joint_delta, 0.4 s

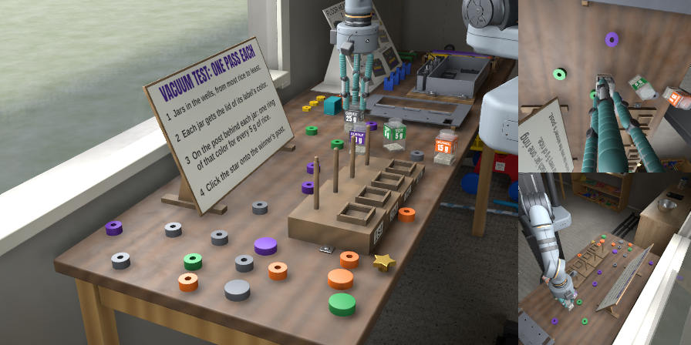R joints 7 10 48 94 -11 44 -1, 609 -140 105, 1 0 -100, -47 -88 -1, 32. Torso joints 775. Base. Camera -234 1090 590, 63 -65 -42, -73 -68 -4

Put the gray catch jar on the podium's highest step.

R474492336580470601506494
